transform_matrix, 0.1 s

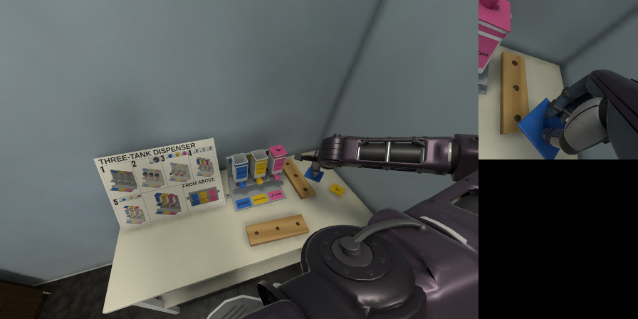R 276 -494 228, -6 -4 -100, 53 -85 0, 9, tips 12 27 104, 20 48 105, 5 49 105, -8 36 47, -18 35 42. Base. Head -36 45. Camera 115 -51 683, 57 -41 -71, -59 -81 0
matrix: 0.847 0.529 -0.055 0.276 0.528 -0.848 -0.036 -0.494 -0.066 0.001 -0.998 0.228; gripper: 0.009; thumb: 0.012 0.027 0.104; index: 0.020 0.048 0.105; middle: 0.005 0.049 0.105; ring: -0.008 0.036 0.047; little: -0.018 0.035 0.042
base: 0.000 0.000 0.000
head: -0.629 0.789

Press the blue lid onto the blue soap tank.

matrix: 0.747 0.662 -0.055 0.315 0.661 -0.749 -0.039 -0.460 -0.067 -0.008 -0.998 0.255; gripper: 0.000; thumb: 0.014 0.042 0.098; index: 0.018 0.040 0.102; middle: 0.005 0.041 0.101; ring: -0.009 0.035 0.047; little: -0.018 0.034 0.043
